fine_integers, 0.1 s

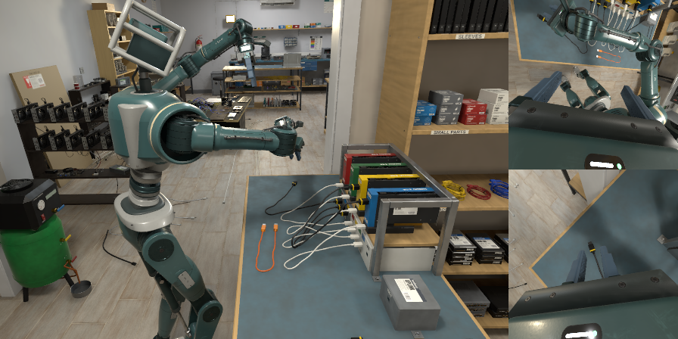R 634 -46 978, 49 20 -85, 38 -93 0, 27. L 453 10 1329, -9 -43 -90, -59 -71 40, 110. Base. Camera -287 -1109 1514, 51 77 -39, 83 -56 -3
63447,-4646,97765,-28692,-5616,-8263,2674,45329,1040,132928,25482,-8589,686,11000,0,0,0

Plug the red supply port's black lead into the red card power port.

64081,-3213,92019,-28245,-7083,-7847,2674,45313,1015,132957,25477,-8590,686,11000,-1,-3,-1
